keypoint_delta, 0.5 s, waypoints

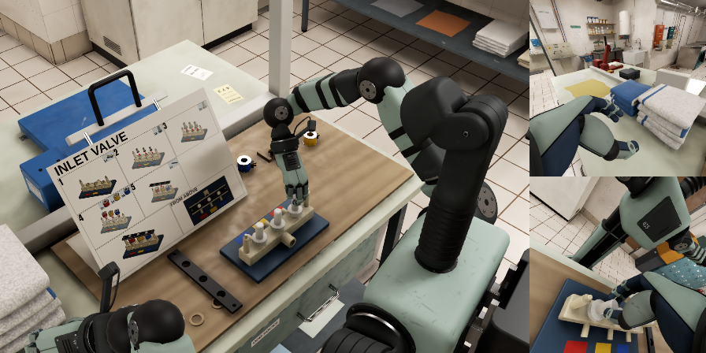R 76 942 946, -1 100 0, 33 0 -94, 11, tips 11 27 104, 20 49 105, 5 51 106, -8 34 54. L -322 791 495, -32 71 62, 89 0 45, 44, tips 13 -11 104, 19 -67 105, 5 -68 105, -8 -33 56. Camera 1060, 0 68 73, 100 0 0

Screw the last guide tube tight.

R499501498525499489478499517t503509497i499495498m500493497r500500496 L500500498503500503495500499t500500500i500500500m500500500r500500500
